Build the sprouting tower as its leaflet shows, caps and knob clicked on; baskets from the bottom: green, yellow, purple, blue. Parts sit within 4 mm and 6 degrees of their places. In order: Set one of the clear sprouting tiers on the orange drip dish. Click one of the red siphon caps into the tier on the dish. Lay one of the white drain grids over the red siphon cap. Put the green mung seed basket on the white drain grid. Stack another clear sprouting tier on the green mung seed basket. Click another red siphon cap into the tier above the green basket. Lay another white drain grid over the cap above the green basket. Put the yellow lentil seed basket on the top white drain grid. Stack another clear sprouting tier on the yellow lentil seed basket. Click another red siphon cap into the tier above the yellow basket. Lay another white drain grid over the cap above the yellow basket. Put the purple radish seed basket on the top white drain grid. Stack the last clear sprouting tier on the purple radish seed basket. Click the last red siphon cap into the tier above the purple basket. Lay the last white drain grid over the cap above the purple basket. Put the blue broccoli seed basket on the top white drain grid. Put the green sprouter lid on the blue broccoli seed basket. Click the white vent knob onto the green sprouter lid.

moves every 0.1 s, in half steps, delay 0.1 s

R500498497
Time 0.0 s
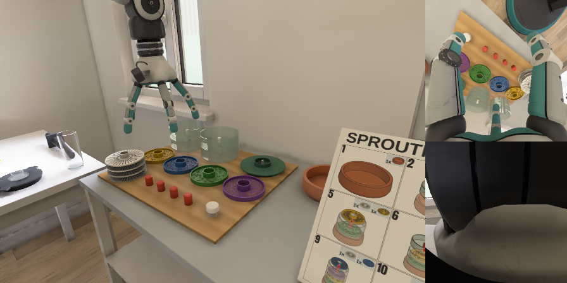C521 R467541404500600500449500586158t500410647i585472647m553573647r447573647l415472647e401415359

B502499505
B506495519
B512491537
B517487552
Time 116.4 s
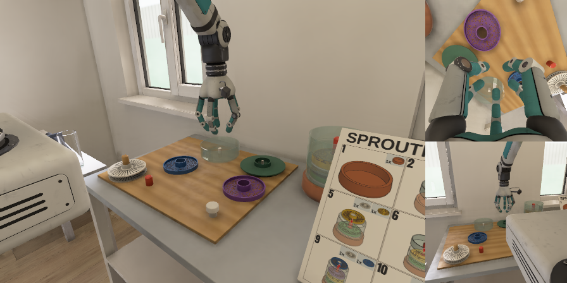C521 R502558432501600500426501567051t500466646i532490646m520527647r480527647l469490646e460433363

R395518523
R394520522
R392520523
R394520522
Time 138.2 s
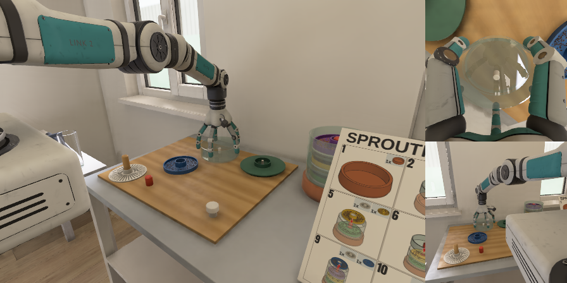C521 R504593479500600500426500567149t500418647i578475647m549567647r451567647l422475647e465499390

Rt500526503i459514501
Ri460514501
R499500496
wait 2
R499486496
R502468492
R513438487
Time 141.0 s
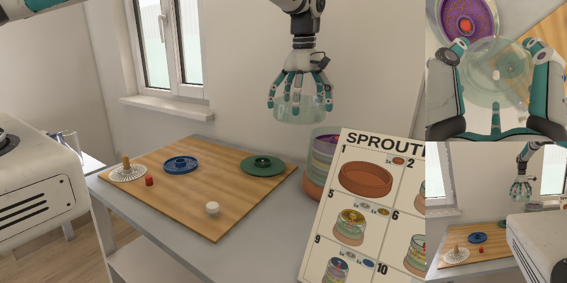C521 R564544431500600500426500567147t500419648i577475647m548566647r452566647l423475647e489461364

hold
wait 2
R497498499
hold
hold
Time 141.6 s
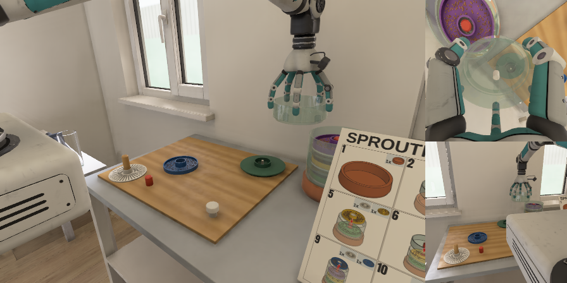C521 R563544432500600500426500567147t500419648i577475647m548566647r451566647l423475647e489461364

hold
B500496500
B500484500
R501496494 B500468500
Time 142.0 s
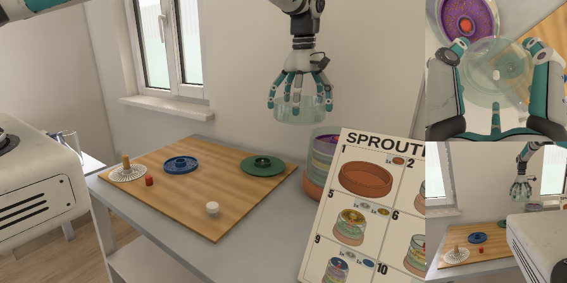C521 R564544431501600500426501567147t500419648i577475647m548566647r451566647l423475647e489461364

B500455500
B500449500
B500451501
B500461501
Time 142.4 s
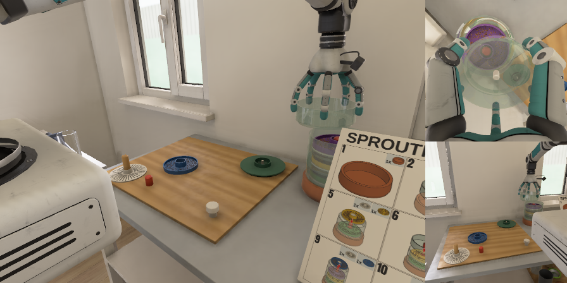C521 R579544417500600500426500567147t500419648i577475647m548566647r451566647l423475647e502461352

B500477500
hold
hold
hold
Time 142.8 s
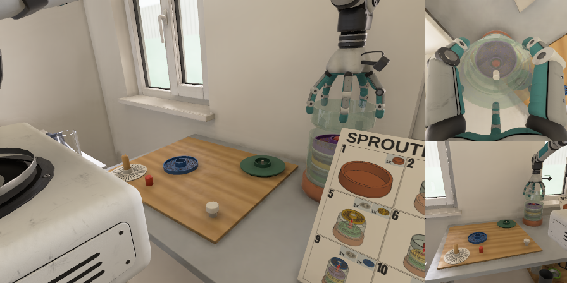C521 R585544412500600500426500567147t500419648i577475647m548566647r451566647l423475647e510461345

hold
hold
hold
hold
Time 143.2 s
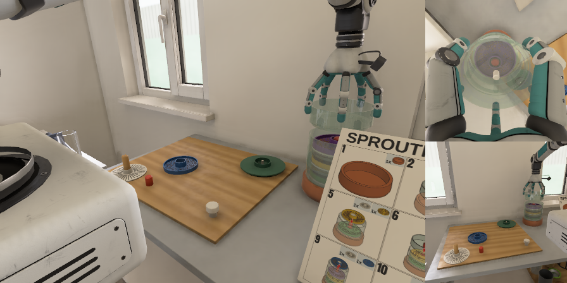C521 R584544412500600500426500567147t500419648i577475647m548566647r451566647l423475647e510461345

hold
R501508497
R502522496
R502534496
R501536497
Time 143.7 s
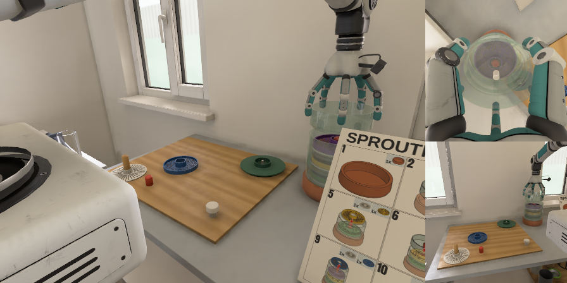C521 R585546412500600500426500567147t500419648i577475647m548566647r451566647l423475647e510463345

R501530497
R501520497
R501508497
hold
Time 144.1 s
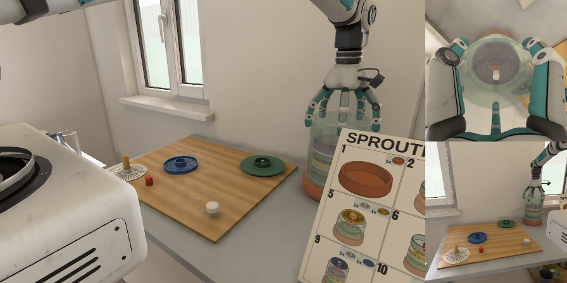C521 R585553412500600500426500567147t500419648i577475647m548566647r451566647l423475647e511465346

hold
Rt500512502i480507503m488482503r513482503l521507503
Rt500501500i500500501m500500501r500500501l500500501
Rt500499500i501500500m500501500r500501500l499500500
Rm500501500
Rt500499500i500500501r500500501l500500501
Ri501500500m500500501r500500501l500500501
Rt500496500i504499500m503503500r498503500l496498500
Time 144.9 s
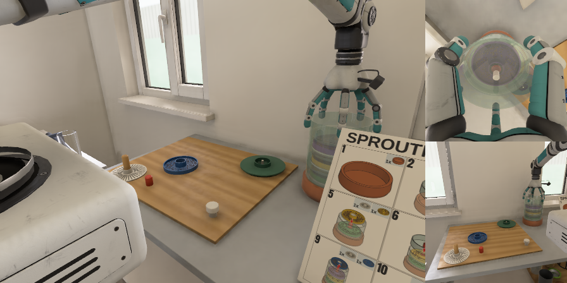C521 R585553412500600500426500567153t500416647i580474647m549569647r450569647l420474647e511466346

Rt500496501i505498500m504504500r497504500l494498500
R499498498t500496500i505498500l495498500
Rt500497500r499502500
Rt500498499
R498490497
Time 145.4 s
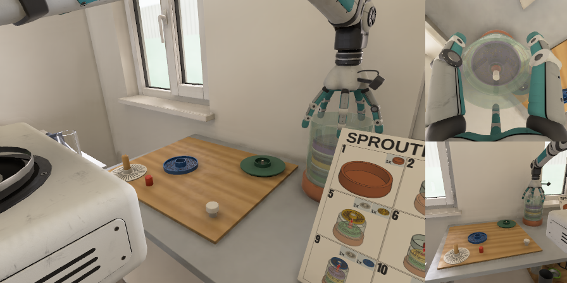C521 R585554412500600500426500567158t500411647i586472647m553573647r447573647l414472647e511466346

R498482497
R499472498
R499466498
R494446499
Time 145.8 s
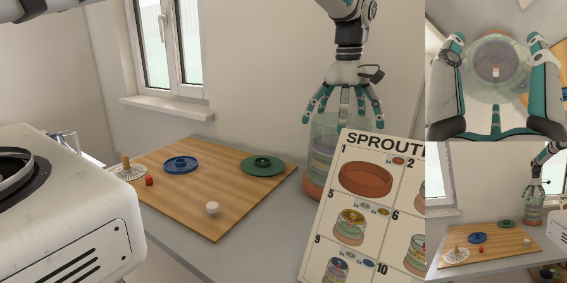C521 R585550412500600500426500567158t500410647i586472647m553573647r447573647l414472647e511464345

R484430498t500502500i499500500m499499500r501499500l502501500
R456432503t500505500i495502500m497496500r503496500l505502500
R426452505t500508500i492503500m495494500r505493500l508503500
R404474508t500510500i490503499m494492499r506492499l509503499
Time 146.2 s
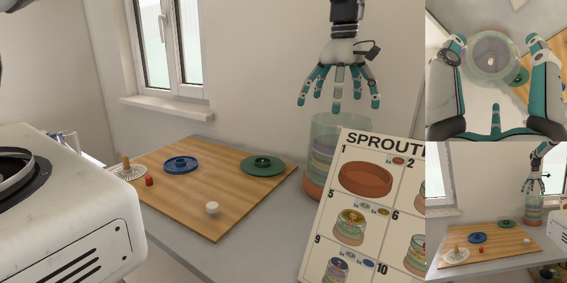C521 R579537413501600500426500567157t500414647i582473647m551570647r449570647l418473647e507456344

R396492510t500510500i491503499m494492499r506492499l509503499
R394508512t500508499i491503499m494491499r506492499l509503499
R396516510t500506500i490503500m494491500r506492500l510503500
R396520510t500505500i490503500m494491500r507491500l510503500
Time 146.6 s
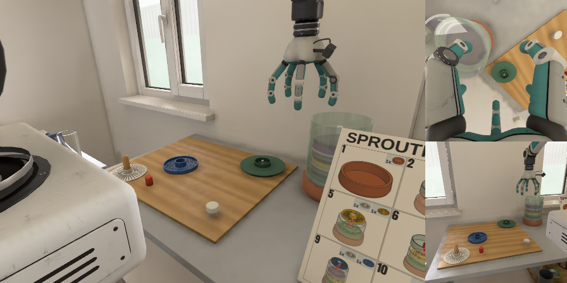C521 R556537416501600500426501567132t500426646i570477646m543559646r457559646l430477647e495441342

R396522510t500506500i489503500m493491500r507491500l511503500
R396526510t500507500i489504500m493491500r507490500l511504500
R397528509t500508500i489504500m493491500r507491500l511504500
R399530508t500508500i489504500m493491500r507490500l511504500
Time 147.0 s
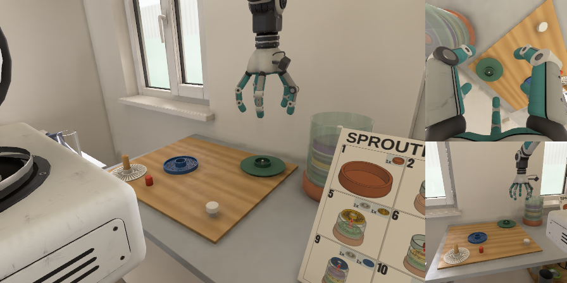C521 R534542419501600500426501567109t500433647i558481647m535549646r465549646l442481647e485434342

R399534508t500509500i489504500m493490500r507490500l511504500
R400536510t500509500i489504500m493490500r507490500l511504500
R400536510t500509500i489504500m493490500r507490500l511504500
R402536509t500509500i488503500m493491500r507490500l512503500
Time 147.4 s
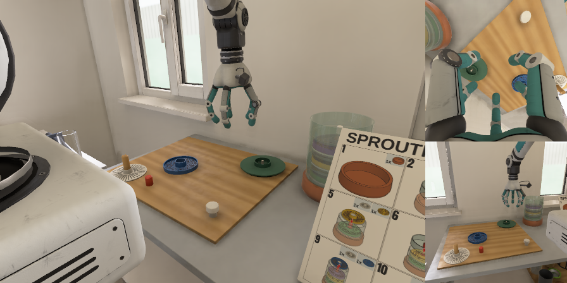C521 R512550422501600500426501567083t500444647i545486647m527538646r473537646l455486647e476431344

R402538509t500510500i488503500m493491500r507491500l512503500
R402540509t500511500i488503500m493491500r507491500l512503500
R402542509t500511500i495502500m497496500r503496500l505502500
R405544509t500511500i495502500m497496500r503496500l505502500
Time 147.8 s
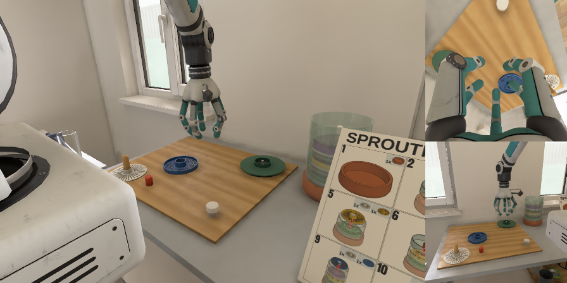C521 R491559424501600500426501567058t500456647i531489647m520527647r481527647l468489647e468432348

R405544509t500511500m498497500
R405544509t500502499i496501499m498497499r502497499l504502499
R406548508t500508496i486505494m491488494r509488494l514505494
R406550508t500502500i499500500m500499500r500499500l501500500
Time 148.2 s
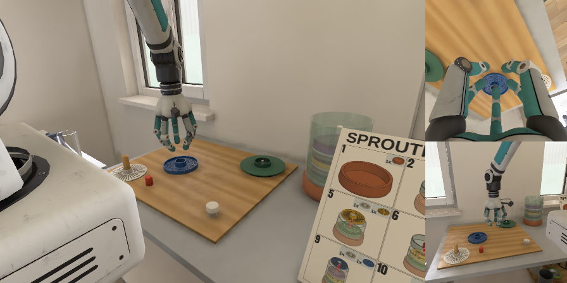C521 R470569427501600500426501567046t500466646i527491646m517524646r483524646l472491646e460435353

R409552509i503499501r498502501
R415554507t500500502m504505503
R425554507t500503499i496501498m497496498r503496498l504501498
R447544504t500510496i484505493m490487493r510487493l515505493
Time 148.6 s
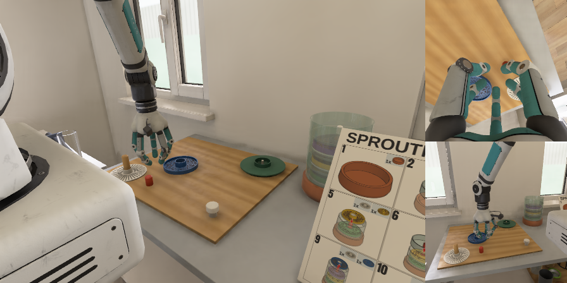C521 R451581429501600500426501567042t500469646i527491646m517523646r483523646l473491646e451442360

R472530502t500501501i502500501m501502501r499502501l498499501
R489516498t500498502r496506503
Ri510497504l490497504
hold
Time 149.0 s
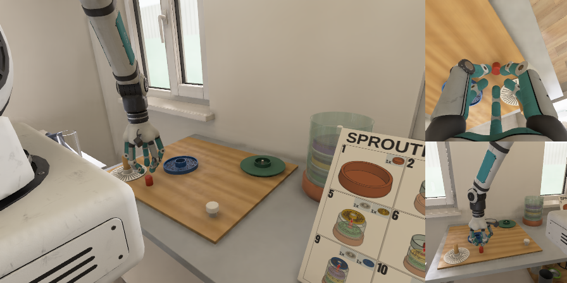C521 R445587430501600500426500567038t500472646i525492646m516521646r484522646l475492646e447447364

hold
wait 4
R503498498
hold
R501498497
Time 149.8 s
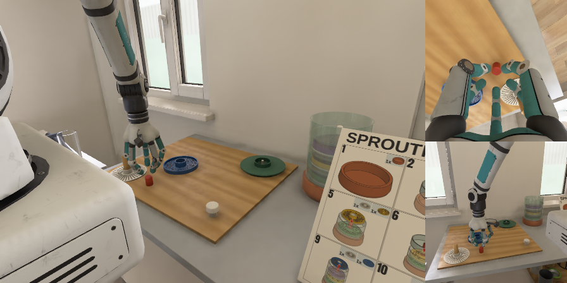C521 R446587430500600500426500567043t500471647i528491646m517524647r483524647l472491647e448447364

hold
R499502498t500504500i497501500m498497500r502497500l503501500
R499512498t500503499i497501499m498497499r502497499l504501499
R496526498t500506498i492502497m495493497r505493497l508503497
R496540498t500501500i498500500m499498500r501499500l502501500
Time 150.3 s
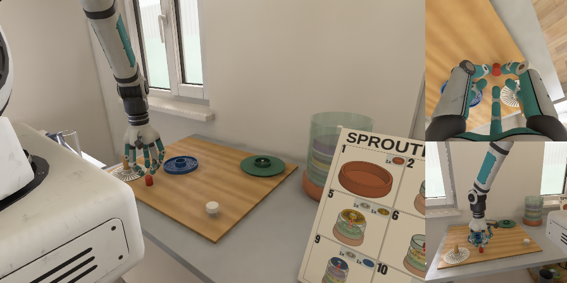C521 R446589430500600500426500567037t500474646i525492646m516522646r484521646l475492646e447448364

R499544498t500502499i498500499m498498499r501498499l502501499
R501534497t500499501i503499502m501502502r498502502l498499502
R501518497t500503501i499501501m499498501r501499501l502500501
R501506497t500506501i495502501m497496501r503496501l505502501
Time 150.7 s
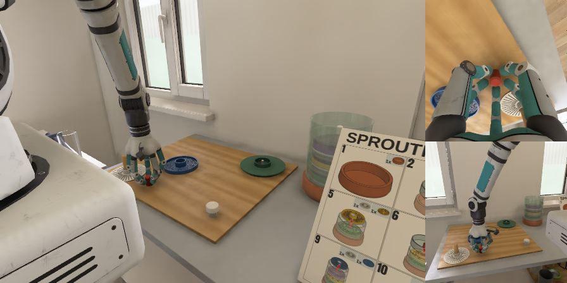C521 R445598430500600500426500567033t500475646i524492646m514520646r485520646l477493646e447454368

Rt500509500i491503500m495492500r506492500l509503500
Rt500511500i489503500m493491500r507491500l511504500
Rt500505500i490503500m496495500r505494500l506502500
Rt500502499i498501499m498497498r502498498l503501498
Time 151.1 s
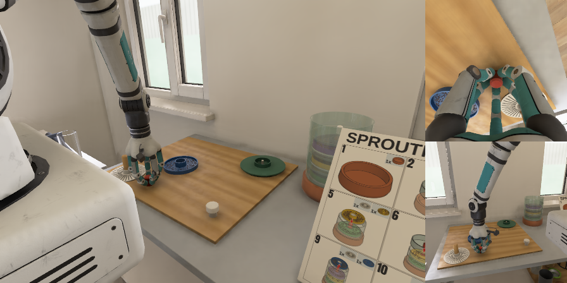C521 R445598430500600500426500567020t500483648i517494648m511515649r489515648l483495648e447454368

Rt500505496i494502496m495493495r505493495l508502495
R501494497t500507495i492503493m493491493r506492493l510503493
R502478496i492503495m494492495r506492495l510503495
R514456495l509503495
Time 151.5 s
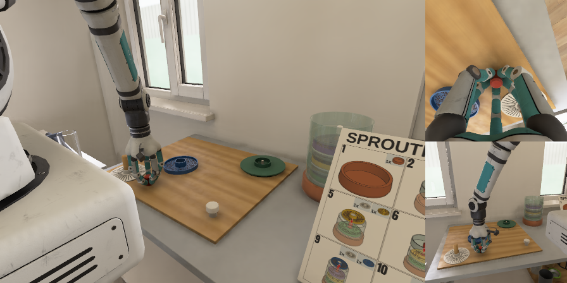C521 R445597430500600500426500567019t500483647i516495647m511514647r489514647l483495647e447454368

R536434492t500506497i493502496
R559422491
R575424490
R586432488
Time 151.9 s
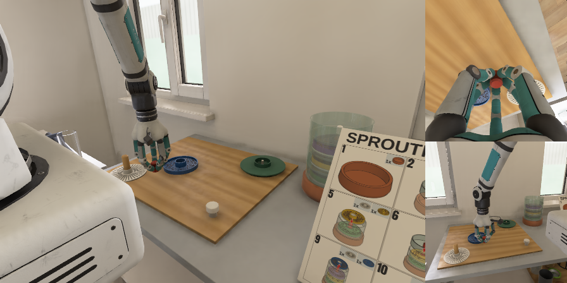C521 R454584429500600500426500567019t500483647i516495646m511514647r489515647l483495647e451445363

R589436485
R594440485
R596444485m493493495l509502495
R599448486
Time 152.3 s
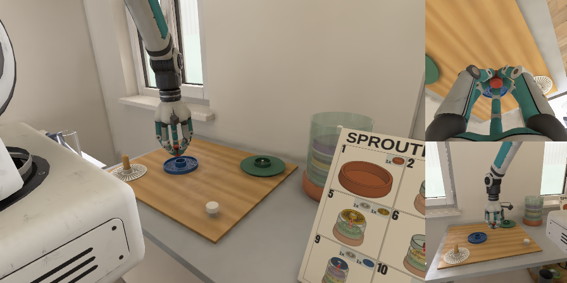C521 R474571426500600500426500567019t500483647i516494646m511514647r489515647l483495647e460437355

R599450486
R599452486
R599452486
R601456485
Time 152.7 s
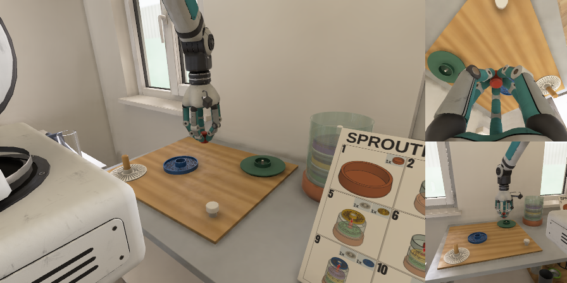C521 R496560424500600500426500567019t500483647i516495646m511514647r489514647l483495647e469433349

R604456485
R604458485
R604460485
R604462485
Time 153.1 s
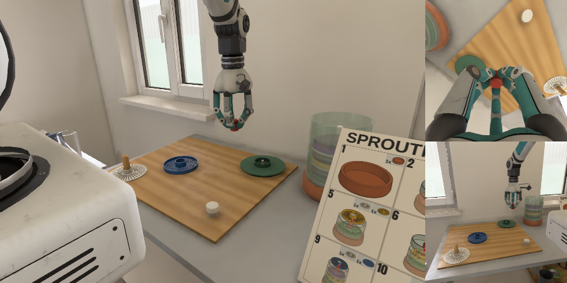C521 R518551421500600500426500567019t500483647i516495646m511514647r489514647l483495647e477433345

R605464484
R604466482
R605468484
R605470484
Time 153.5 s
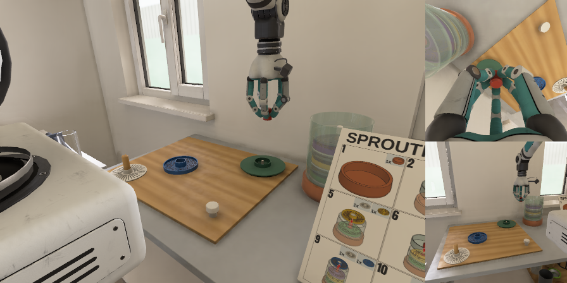C521 R540544418500600500426500567019t500483647i516495646m511514647r489514647l483495647e486436343

R608472485
R608476485
R607480483
R607488483
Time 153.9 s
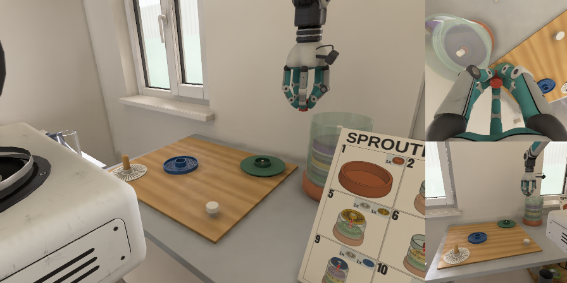C521 R564539415500600500426500567019t500483647i516495646m511514647r489514647l483495647e497443343

R602500483
R583514487
R550522492
R521520495
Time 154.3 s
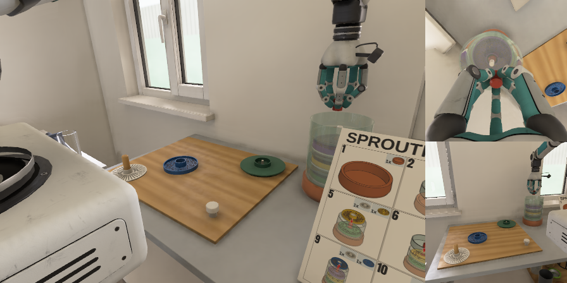C521 R583540412500600500426500567019t500483647i516495646m511514647r489514647l483495647e508458344

R505508497
hold
hold
hold
hold
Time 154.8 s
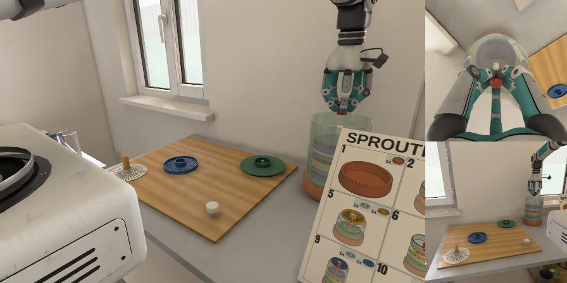C521 R585542412500600500426500567019t500483647i516495646m511514647r489514647l483495647e510462345

hold
R496498498
hold
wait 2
R501516497501500502500t500508496i491504495m491490493r507489493l512503494
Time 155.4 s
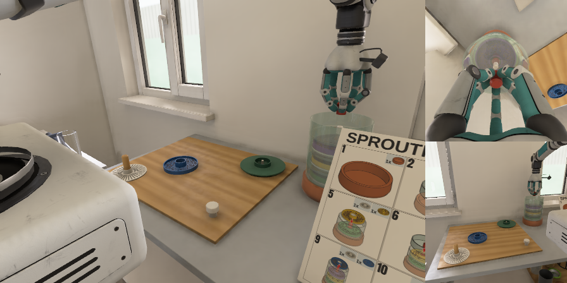C521 R585542412500600500426500567019t500483647i516495646m511514647r489514647l483495647e510461345

R502532496502500503500t500516491i481507488m485482485r514481486l522507487
R502540496t500524485i470510478m479473475r520473475l532510476
R501538497t500525483i469510476m478472473r521472473l533511474
R498536497
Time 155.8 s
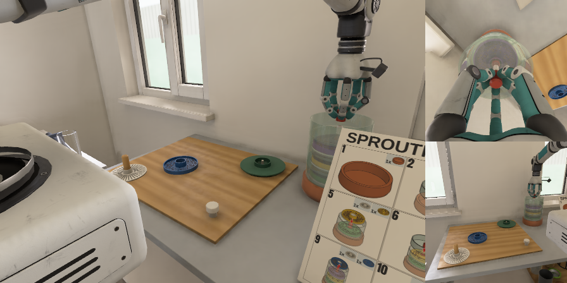C521 R585548412499600501426499567018t500484646i515495646m510513646r489513647l484495647e511464345

R499530498502500499500i470509477
R501526497t500524484
R499526496r522472473
R498524497
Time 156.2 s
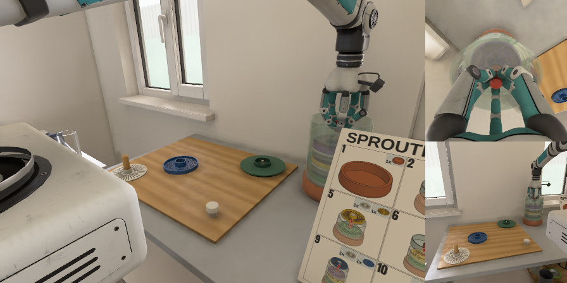C521 R585555412499600501426498567017t500484646i515495645m510513646r489513646l484495647e512467346

R498528497
R499530498
R499526498i470510476m480473474r521473474l533510474
R499518498
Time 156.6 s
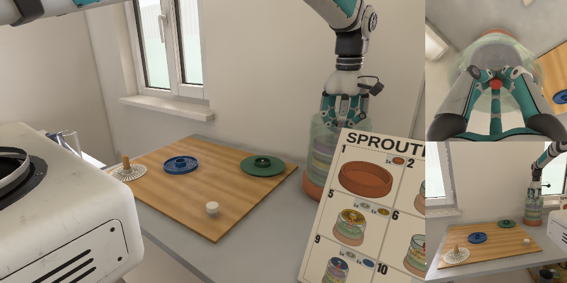C521 R585556412500600502426499567017t500484646i515495645m510513646r489513646l484495646e512468346

R498508497
R498498497
R498492497
R498490497
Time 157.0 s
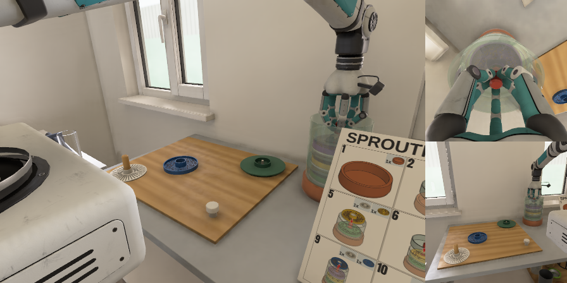C521 R585556412499600502426498567017t500484646i515495645m510513646r489513646l484495646e512467346

hold
hold
hold
R501496497
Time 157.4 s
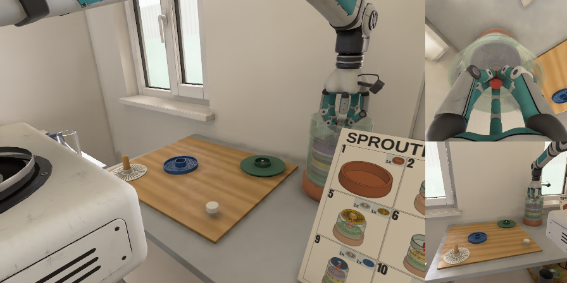C521 R585555412499600501426498567017t500484646i515495645m510513646r489513646l484496646e512466345

hold
R501500497
R501504497
R501504497t500513493i483506490m488485489r511485489l519505489
R498502497t500499500i499500500m500499500r500499500l501500500
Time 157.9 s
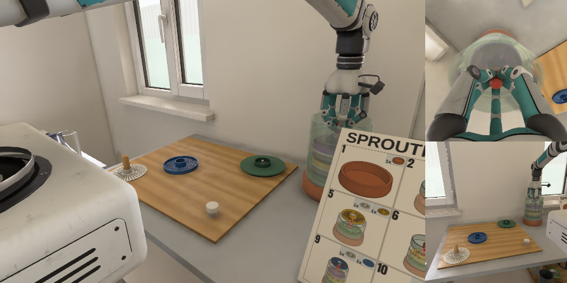C521 R585556412499600501426498567017t500484646i515495645m510513646r490514646l484496646e512467346

R498500497i501500500m500500499r499500500l499500500
Rm500500499
R501500497t500500499i500500499m500500499r500500499l500500499
R501498497t500499499i500500499r500500499l500500499
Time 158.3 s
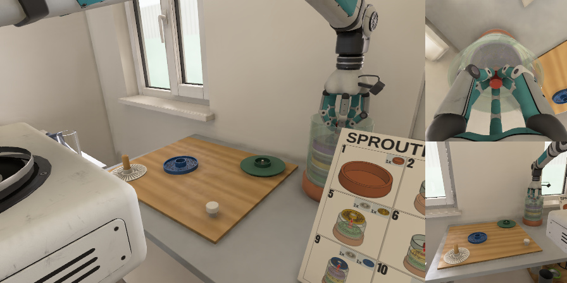C521 R585556412499600501426498567021t500482647i517494646m512515646r488515647l482495647e512467346

R498496497t500495499i504499499m503503499r498504499l496498499
R498492497t500490500i509497500m505508500r495507500l491497500
R499484498t500488501i513496501m507510500r493510500l488495500
R499472498r495508501
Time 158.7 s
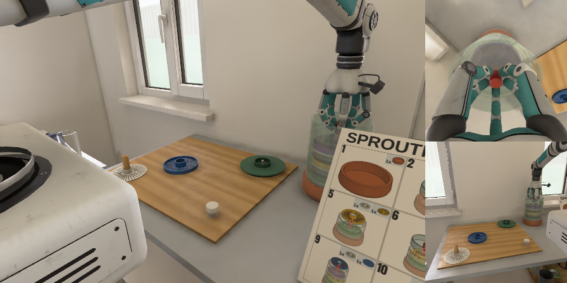C521 R585555412499600501426498567033t500475646i522493645m515519646r485519646l477493646e512466345

R496454498i506498501l495498501
R490434500r499502500
R466432506t500498500i502499500m501503500r499502500l498499500
R430450514t500498500i502499500
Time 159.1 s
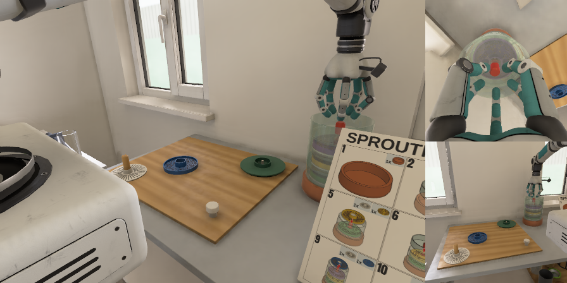C521 R584544413499600502426498567047t500469647i530490646m519525646r481526647l469490647e510462345

R403472520
R392488523
R389500522
R389508522
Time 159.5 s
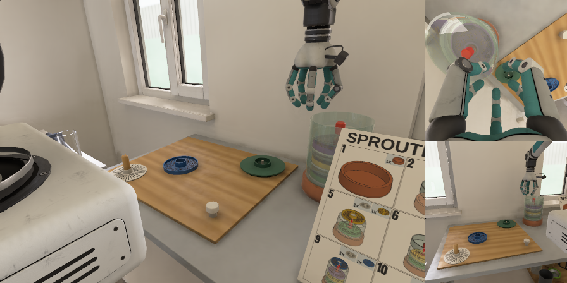C521 R563540418500600502426499567051t500467647i531490646m520527646r481527647l468489646e500447344

R390512524
R390514524
R392516523
R392518523498500501500
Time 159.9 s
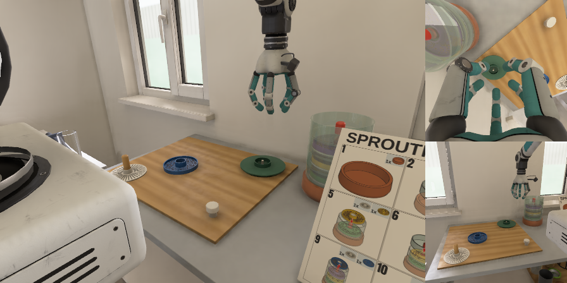C521 R539543423500600501426499567051t500467647i532490646m520527646r481527647l468489646e488439345

R392520523
R392522523
R391522521
R391524521
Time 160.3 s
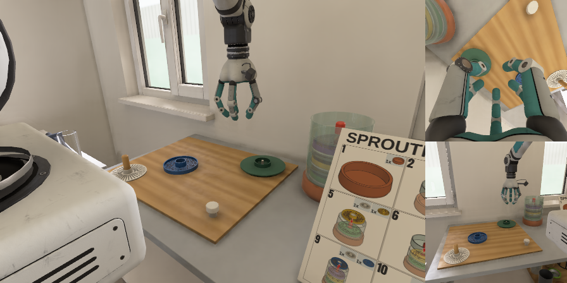C521 R516548429500600501426499567051t500467647i532489646m520527646r481527647l468489646e479436348

R394526522500500500500
R395526523
R395526523
R394528522
